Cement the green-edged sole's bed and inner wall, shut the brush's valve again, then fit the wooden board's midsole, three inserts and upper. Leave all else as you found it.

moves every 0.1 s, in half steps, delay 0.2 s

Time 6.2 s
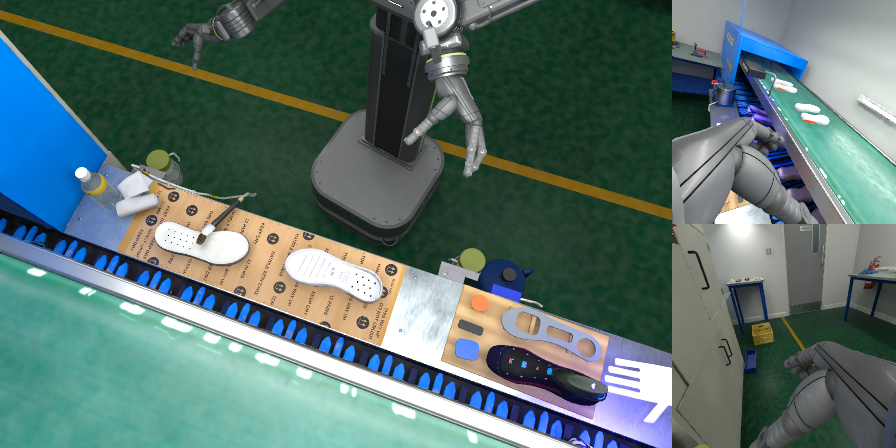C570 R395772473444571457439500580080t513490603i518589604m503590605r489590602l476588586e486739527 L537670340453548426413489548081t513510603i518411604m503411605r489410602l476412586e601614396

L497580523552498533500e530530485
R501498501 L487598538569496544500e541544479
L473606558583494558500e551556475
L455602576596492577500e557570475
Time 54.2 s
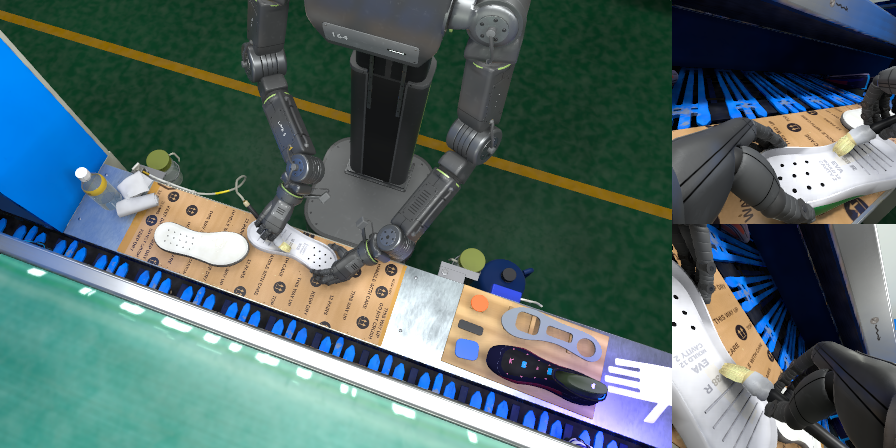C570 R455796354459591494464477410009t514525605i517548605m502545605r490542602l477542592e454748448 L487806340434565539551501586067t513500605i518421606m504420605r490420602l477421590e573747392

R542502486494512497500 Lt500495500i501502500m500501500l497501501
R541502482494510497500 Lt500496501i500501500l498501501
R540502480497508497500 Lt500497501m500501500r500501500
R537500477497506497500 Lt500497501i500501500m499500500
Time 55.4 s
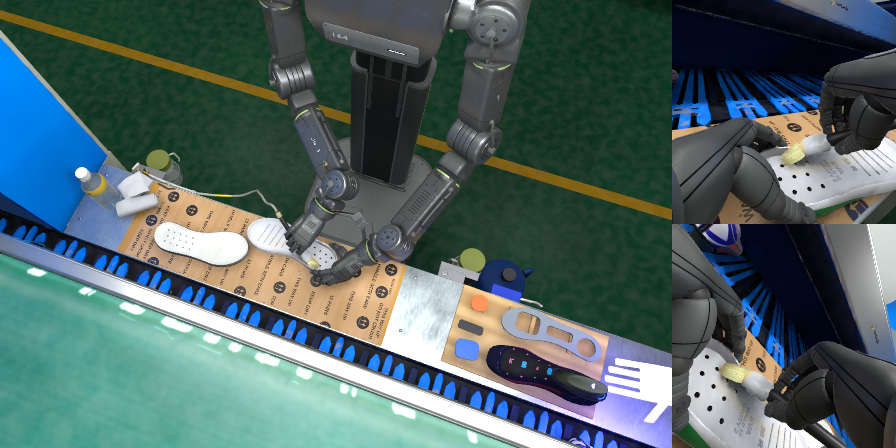C570 R473797345462592492452473417009t514524605i517548605m502545605r490542602l477542592e470749437 L487806340434564539551501586071t513503604i518420606m503419605r490419602l477422590e573747392

R520500494500484500500 Lr500501500
R520500497500484500500 Lt501493501l497500500
R518500501500484500500
R518498504500484500500
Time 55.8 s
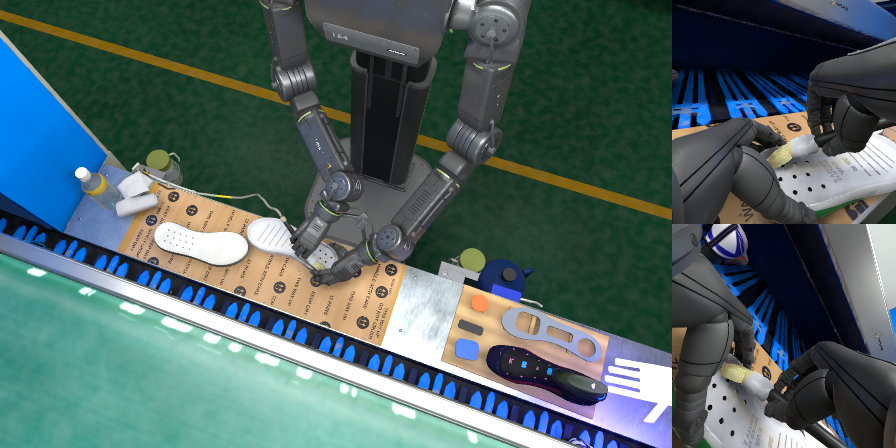C570 R477797343463592489456473415009t514524605i517548605m502545605r490542602l477542592e471749436 L487806340434564539551501586071t513503604i518420605m504419605r490419602l477422590e573747392

R517498509500484500500
R517498511500486500500t497524491
R514500514500486500500
R511500517500486500500e480502514
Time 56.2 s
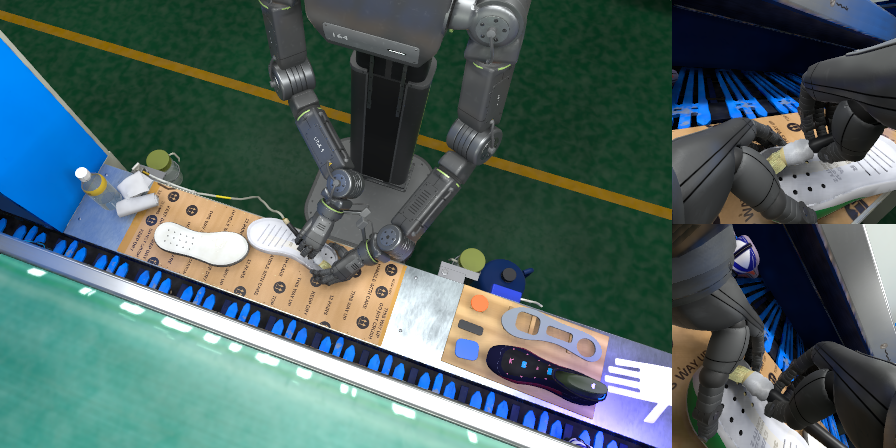C570 R480797343464592486463473411009t514524605i517548605m502545605r490542602l477542592e470749437 L487806340434565539551501586071t514503604i518420605m504418605r490419602l477421590e573747392

R510498518500486500500
R506500520500488500500
R504500521500488500500
R500500523500488500500
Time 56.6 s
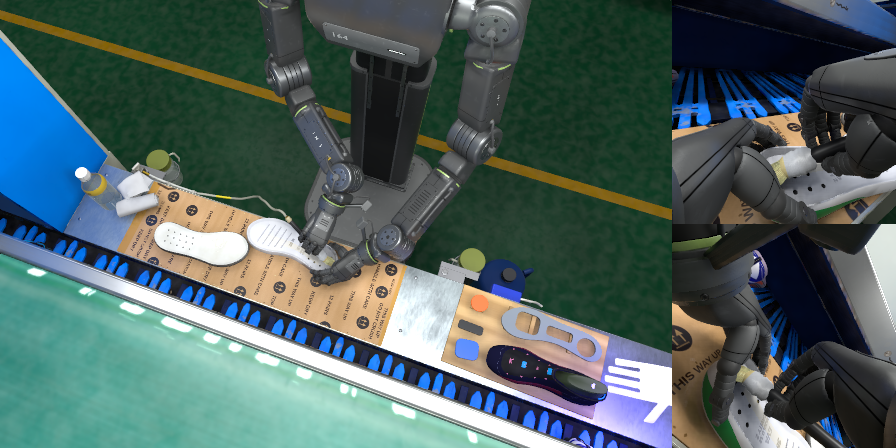C570 R482797346466592483471472408009t515525605i517548605m502545605r490541601l477542592e467749440 L487806340434565539551501586071t514503604i518420605m504418605r490419602l477421590e573747393

R497500523500488500500
R494500523500488500500
R491500523501488501500
R489500523501490501500
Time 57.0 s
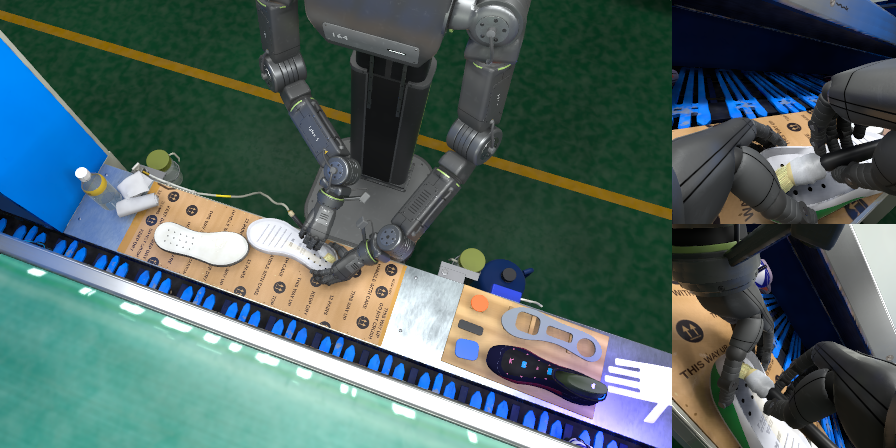C570 R482797349467592481477472407009t516525605i517549605m502544605r490540601l477542592e464749444 L487806340434565539551501586071t514503604i518420605m504419605r490419602l477421590e573747393

R486498523501490501500t493522491i500487495
R482498521501492501500
R480498520501494501500
R477500520
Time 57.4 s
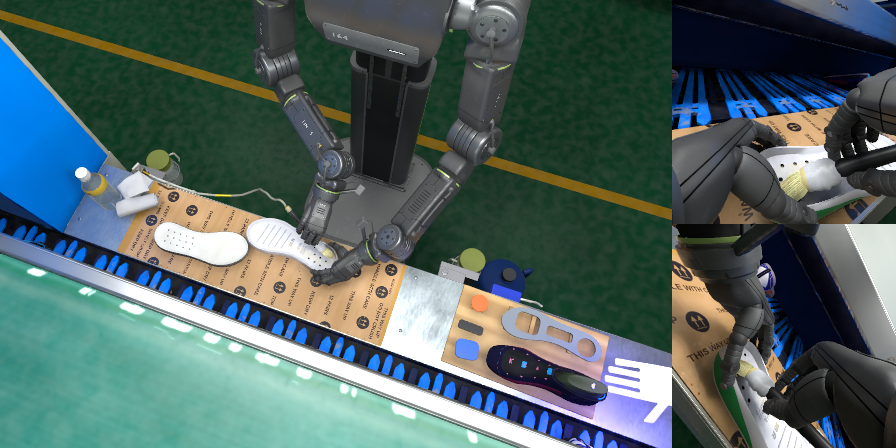C570 R480797352468592479482472406009t517526605i517550605m502544605r490539601l477542592e460749448 L487806341434565539551501586072t514503604i518420605m504419605r490419602l477421590e573747393

R476500521501498501500
R472500523503498503500
R469498523
R466498523503500503500t491521492
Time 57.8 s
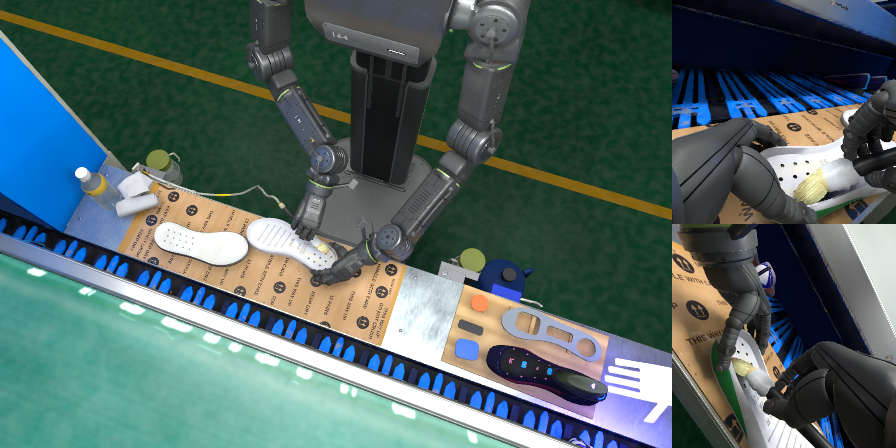C570 R477797355468592478485473405008t517526605i517550605m502544605r490540601l477542592e456748451 L487806341434565539551501586071t514503604i518420605m504419605r490419602l477421590e573747393

R463498523503500503500
R469498520
hold
hold
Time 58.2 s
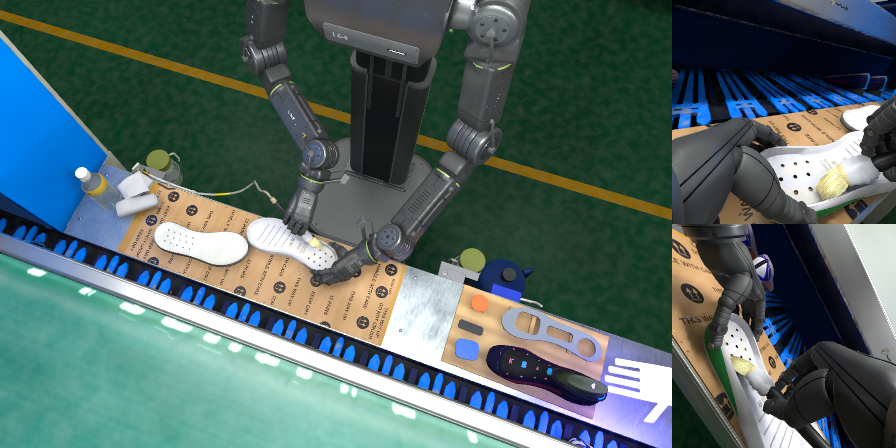C570 R471797359467592479485473405009t517526605i517550605m502544605r490540601l477542592e452747454 L487806341434565539551501586072t514503604i518420605m504419605r490419602l477421590e573747393

R497500503
Rt490521491r500499499
hold
Lt499493501i500503501r501501500
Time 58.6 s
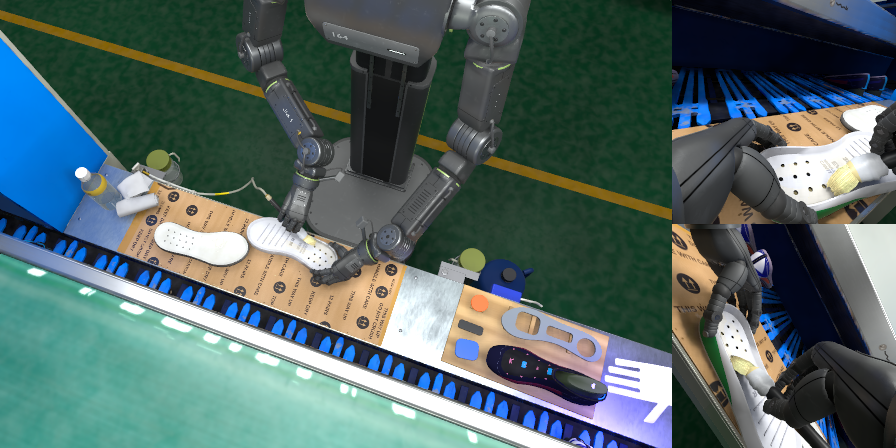C570 R469797360466592480485474405009t517526605i517550605m502544605r490540601l477542592e450747456 L487806341434565539551501586072t514503604i518420605m504419605r490419602l477421590e573747393

R500498503
R489498508503500503500e484496501 Lt499492501m499502500
R477496514504500504500 Lt500487501i499505500m499503500r500502500
R469496520506498506500 Lt500483501i499507500m499504500
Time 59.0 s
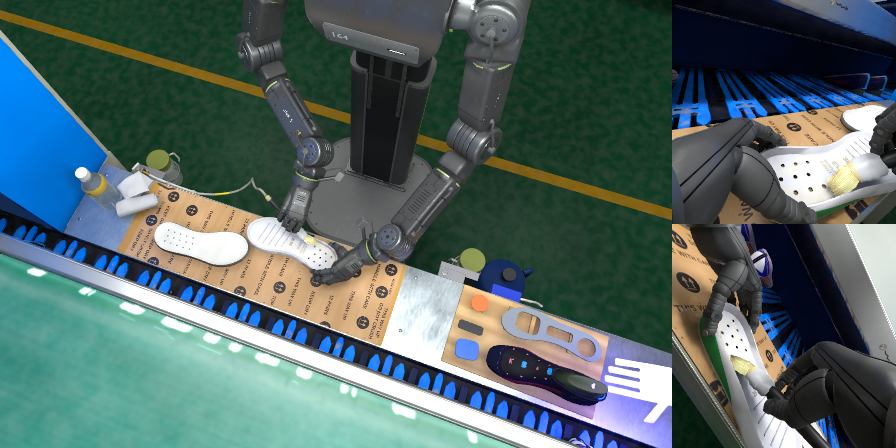C570 R468797360466592480485474405009t517526605i517550605m502544605r490540600l477542592e450747456 L487806341434565539551501586072t514504604i519420606m504419605r490419602l477421590e573747393

R466496523506498506500
R466496525504498507500 Lt500486501i500505500m500503500
R466496525504500507500 Lt500490501i500504501m500502501
R466496525506500509500 Lt500492501i500503501
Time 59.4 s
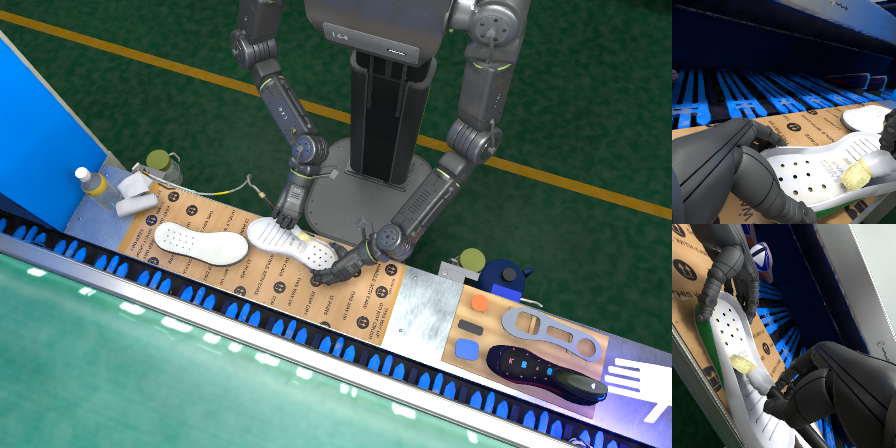C570 R464797363464592482486476404008t517526605i517550605m502545605r490540601l477542592e446746457 L487806341434565539551501586070t513503604i518421605m503419605r490419602l477421590e573747393

R466496525507500507500 Lt500494501i500502501m500501500
R466498525507498507500i500486495m502493496 Lt500491501i500503500m500502500
R467496527506498506500 Lt501485501i499506500m500503499
R467496527506500506500 Lt501479501i499508501m500505500r500503501
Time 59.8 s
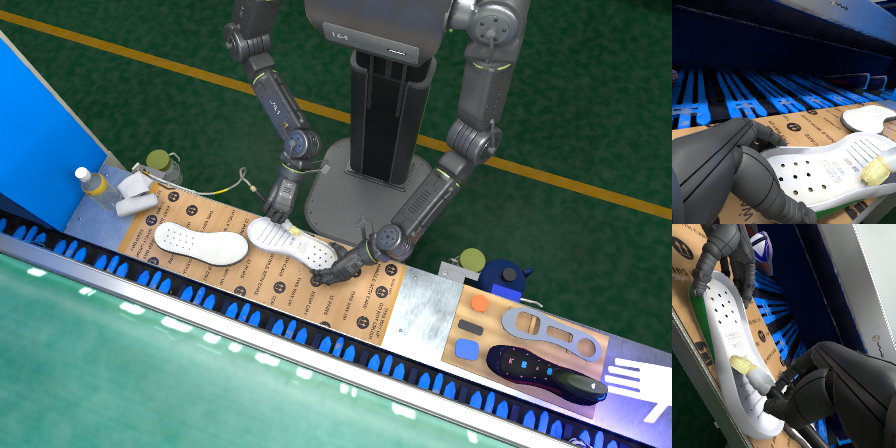C570 R458796367461591484487478403009t517526605i517550605m502545605r490540601l477542592e442744460 L487806341434565539551501586071t513504604i518420606m504419606r490419602l477421590e573747392

R466496525504500507500 Lt501482501m500504500
R466496523504500507500 Lt501486501i500506501m500503500r500502500
R466496520506500509500 Lt501488501i500505500r500501500
R465496515507500507500i500485494e472484506
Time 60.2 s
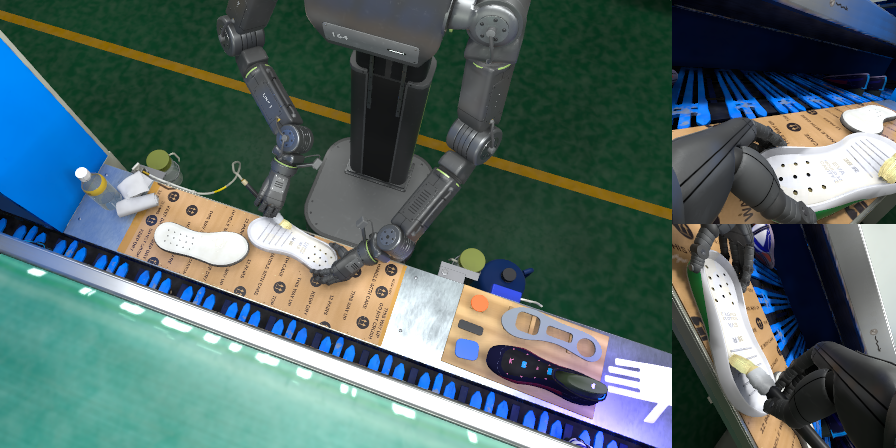C570 R452796371458590487488480403009t517526605i517550606m504545605r490540601l477542592e438742464 L487806341434565539551501586070t513503604i518421606m504419605r490419602l477421590e573747392

R465496513506498506500 Lt502487501r500502500
R466496508506498506500 Lt502489501
R466496506 Lt502490501i499503500m500502500
R467496501504500504500 Lt501492501
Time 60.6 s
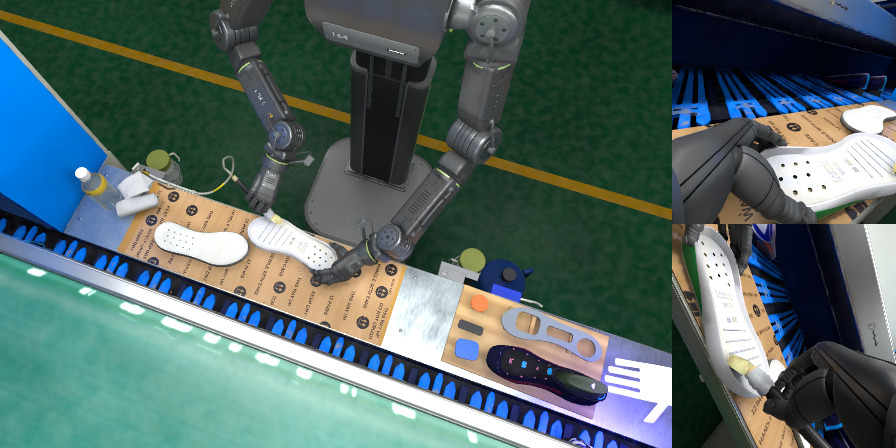C570 R446795373455588489488482402009t517526605i518550605m504545605r490541601l477542592e434739465 L487806341434565539551501586071t513503604i518421605m504419605r490419602l477421590e573747392

R467496499503502506500 Lt501493501i499502500m500501500r500501500
R469498497503504506500t491523491i499488495 Lt500494501i500502501l498501501
R470498496503504506500 Lt500495501i500501501
R473498493504504504500 Lm499501500l499501500
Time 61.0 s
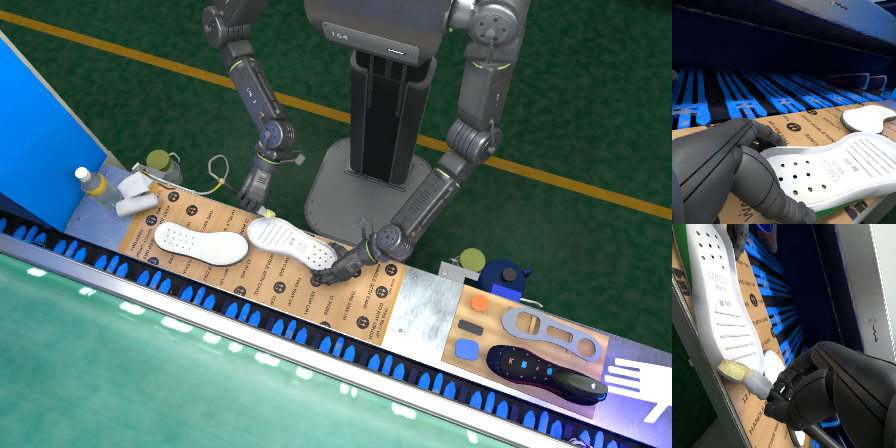C570 R441795374453588491489484402010t514524605i518548605m504545605r490542601l477542592e431737465 L487806340434565539551501586071t513503604i518420605m504419605r490419602l477421590e573747392

R473498490t494524491i498490496 Lt500491501i500504500m499502500l498500500
R473498487501504501500 Lt500485501i500507500m500504500r499503501l498499500
R473496484 Lt501478501i500510501m500506501r499504501
R477496480499504501500 Lt501481500m500506500
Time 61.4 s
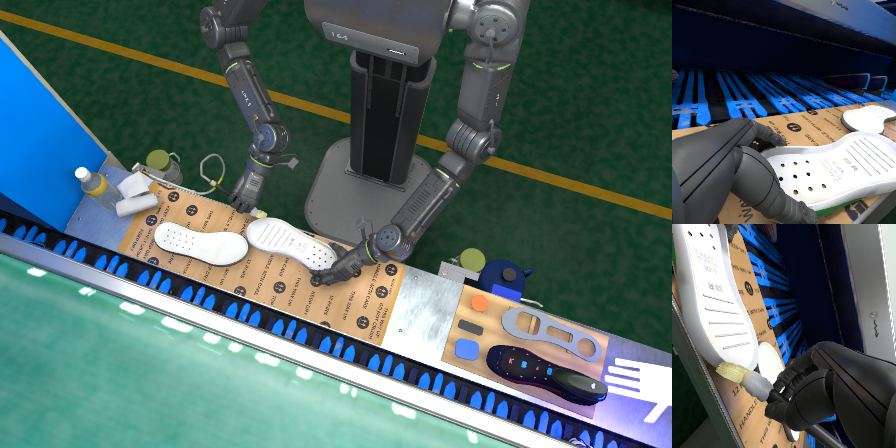C570 R436795373450587494487486402010t514524605i518547605m504545605r490543602l477542592e430737464 L487806340434565539551501586071t514503604i518420606m503418605r490419602l477423591e573747392

R480498477 Lt500485501i500508501m500505500r500502500
R483500474 Lt498487501l498500500
R486498472500504500500t497524491r501494497 Lt497488501i500507501m500504500r501502500
R492498472 Lt497488501r501503500
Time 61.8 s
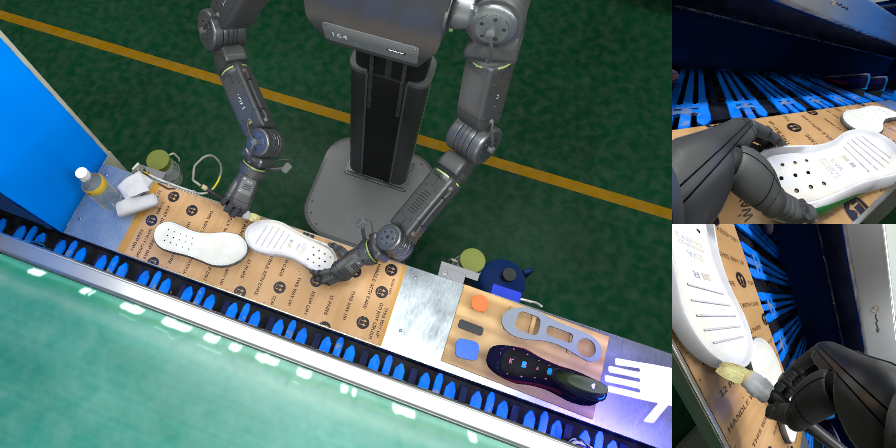C570 R432794370450587495485486402010t513524605i517547604m504545605r490544602l477543592e429737462 L487806340434565538551501586070t515501605i518419605m503419605r489419602l477422591e573747393

R496498470 Lt496488500i500508501m501504500
R501496470499504501500t499526491i500493498 Lt496486500i500510501m501505500
R507498470t501527491i500495498m499494496 Lt495485500r500504501l497499500
R511498472497504500500i500492496 Lt497486501i501509501r500504501
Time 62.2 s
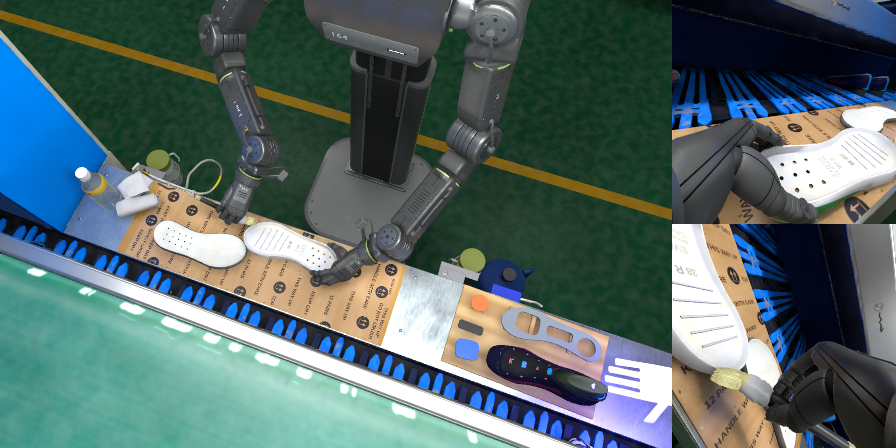C570 R429794365450587496483486402010t511522605i517545604m504545605r489544602l476544592e430738458 L487806340434565538550501587070t516501605i517419605m503418605r490419602l477422591e573747393

R517500475497502497500i500489495m500493496 Lt498489501i501506501m500504501r500503501
R520500477496502496500t496523492i500487495e510508479 Lt498491501i500505501m500503501r500502500
R524500482496502496500
R528500486496504496500 Lt499488501i500506501
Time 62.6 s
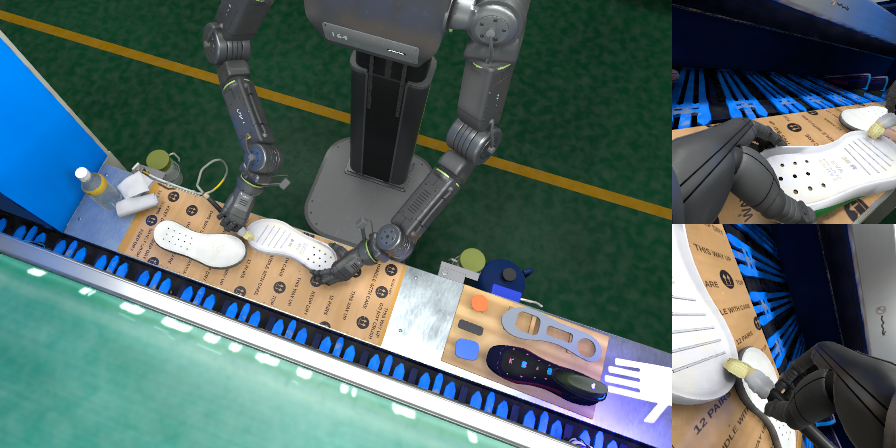C570 R431794360450587496481485403009t515525605i517549605m503545605r490541601l477542592e432740454 L487806340434565538551501586070t513502604i518420605m504419605r490419602l477421590e573747393

R531500489496504496500 Lt500482501i500509501m500505500r500503500
R535500490496506496500 Lt500480501i500510501m500506500
R537500492496506496500 Lt500479501r500504501
R541500493496506496500 Lt500480500
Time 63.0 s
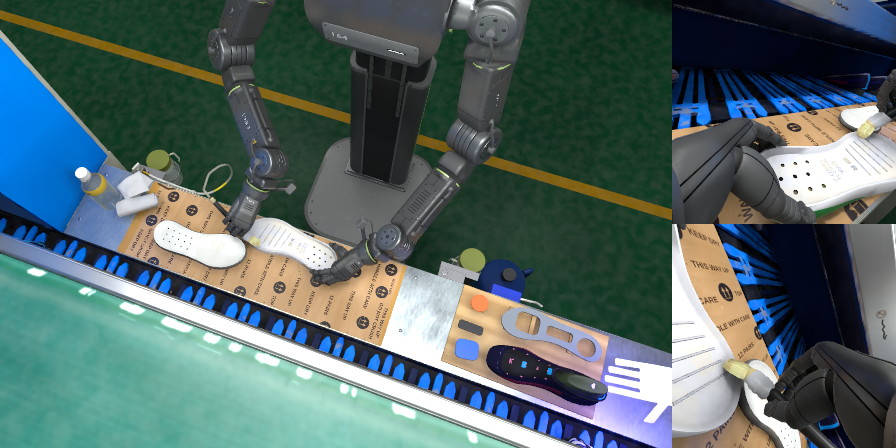C570 R435795357453588495479483404010t515525605i516549605m503545605r490541601l477542592e435742451 L487806340434565539551500586070t513502604i518420606m504419606r490419602l477421590e573747393

R540500497496506496500 Lt500479500i500511501
R531496506 Lt500478500m500507500r500503500
R520490514 Lt500479500
R507476521500498500500 Lt500480500m500506500l497500500
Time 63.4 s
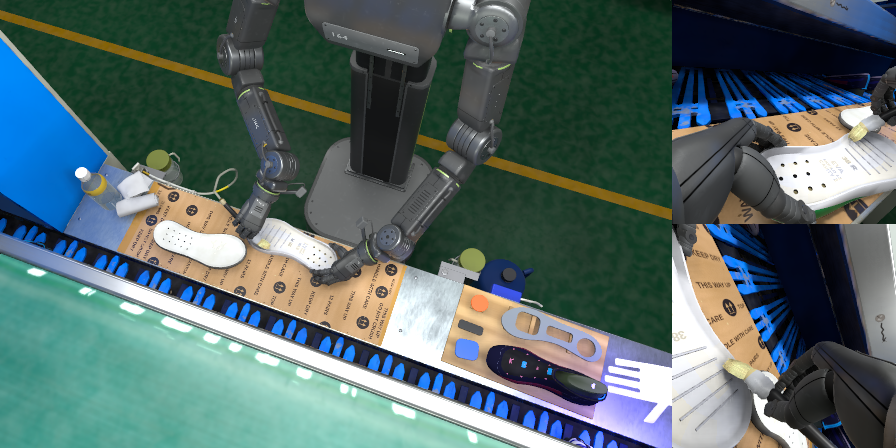C570 R441795356455589495475482405010t515525605i516549605m503545605r490541601l477542592e440744450 L487806340434565539551501586070t513502605i518420606m504419606r490419602l477421590e573747393

R499464527500492503500
R491460531501486504500 Lt500482501i499510501
R487466532503482503500
R490478524503486503500 Lt501483501i500509501m500505500
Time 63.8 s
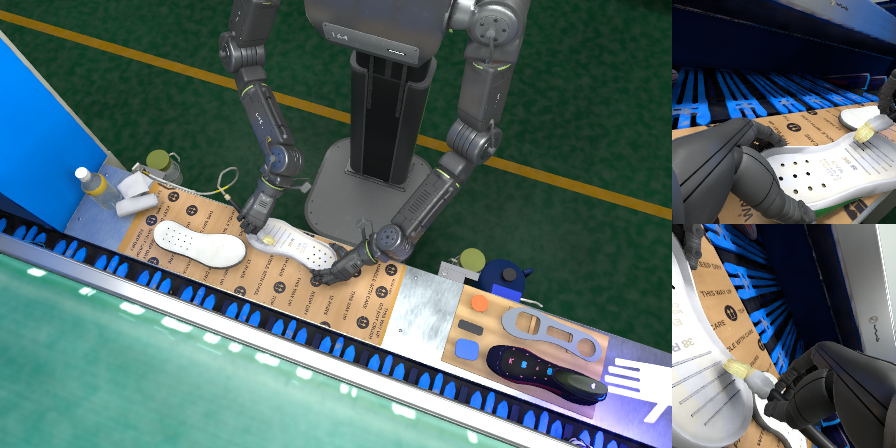C570 R444792359455589494475481405010t515525605i516549605m503545605r490541601l477542592e440744452 L487806340434564539551501586070t513502604i518420606m504419606r490419602l477421590e573747392

R494488514
R500496506501496501500 Lt501480501i500510501m500506500r500504501
Lt501480500
R501498501 Lt501479500
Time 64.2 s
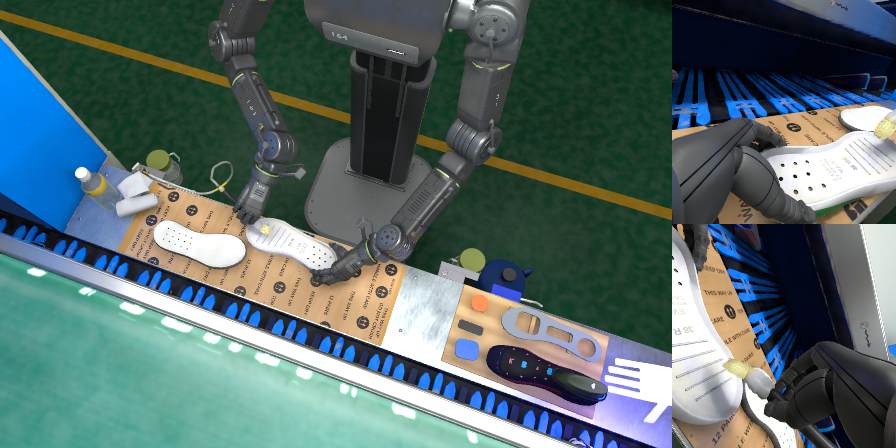C570 R442788363454589492483482403010t515525605i516549605m503545605r490541601l477542592e434741457 L487806340434565539551501586070t513502605i518420606m504419606r490419602l477421590e573747392

Li499511501r500503500
R494502494 Lt500480500
R483510483501500501500 Lt500481501i500510501
R475518472504502501500e493500470 Lt500483501m500505500
